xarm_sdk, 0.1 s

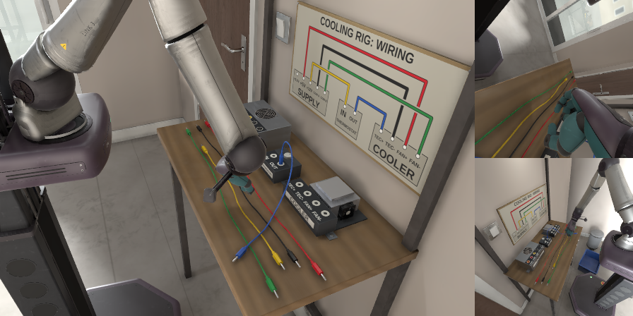R 451 -84 85, 44 17 -88, -45 89 -5, 12, tips 17 28 106, 17 66 108, 6 43 74, -10 40 66, -21 39 60. Base. Camera 269 -743 660, 20 79 -58, 97 -25 0
arm.set_servo_cartesian([451.0, -83.6, 85.5, -176.8, 27.9, -152.0])
arm.set_gripper_position(105)
arm.move_thumb(17.0, 27.9, 106.1)
arm.move_index(17.3, 66.3, 108.0)
arm.move_middle(6.4, 43.3, 74.0)
arm.move_ring(-10.0, 40.4, 66.2)
arm.move_little(-21.4, 38.8, 59.7)
base.move(0.0, 0.0, 0.0)

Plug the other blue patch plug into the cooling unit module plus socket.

arm.set_servo_cartesian([437.0, -121.3, 83.5, -177.6, 16.0, -148.1])
arm.move_thumb(17.1, 27.1, 106.3)
arm.move_index(16.8, 66.0, 107.9)
arm.move_ring(-10.0, 40.4, 66.4)
arm.move_little(-21.0, 39.1, 59.8)
base.move(-0.1, -0.1, 0.0)
